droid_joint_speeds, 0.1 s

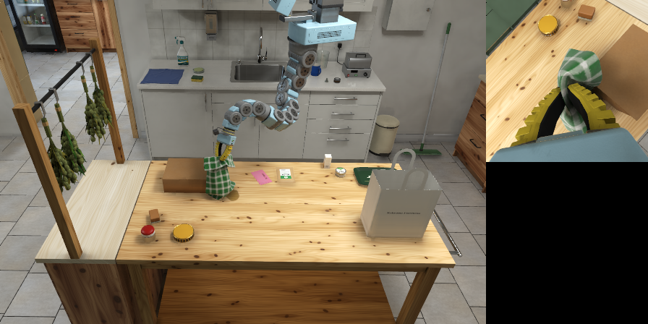R joints -6 10 -30 26 -47 -34 -36, 690 287 1121, 43 29 -85, 58 -82 1, 2. Torso joints 419. Base. Camera 1130 1779 2207, -29 -76 -58, -94 35 1

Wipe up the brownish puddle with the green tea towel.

[0.22, -0.03, 0.05, -0.18, 0.19, 0.06, 0.16, 0.97, 0.000, 0.000, 0.000, 0.00]
